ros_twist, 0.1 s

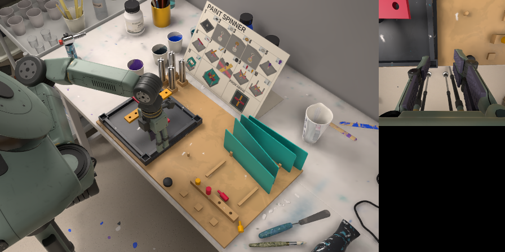R 526 27 124, 1 -5 -100, 8 -100 5, 43. Camera 146 -634 1195, 37 48 -80, 78 -62 -1

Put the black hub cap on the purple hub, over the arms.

twist: {linear: {x: -0.085, y: -0.216, z: -0.088}, angular: {x: 0.16, y: 0.01, z: 0.00}}
gripper: {position: 0.043}
